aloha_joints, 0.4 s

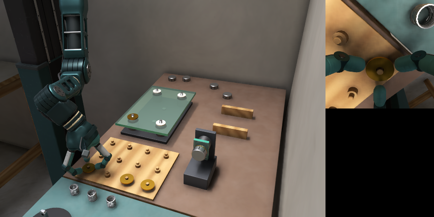R joints 69 20 84 39 -94 107, 296 -373 20, 0 0 -100, -98 -17 0, 44, tips 0 -30 137, 26 15 137, -27 15 137. Torso joints 744. Base. Camera 762 -924 619, -32 80 -51, 94 35 -3
[1.207, 0.349, 1.472, 0.683, -1.642, 1.873, 0.30, 0.000, -0.030, 0.137, 0.026, 0.015, 0.137, -0.027, 0.015, 0.137, 0.744, 0.000, 0.000, 0.000]

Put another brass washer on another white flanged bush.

[1.207, 0.346, 1.454, 0.682, -1.624, 1.860, 0.23, 0.000, -0.027, 0.137, 0.020, 0.012, 0.136, -0.021, 0.012, 0.137, 0.744, 0.000, 0.000, 0.000]
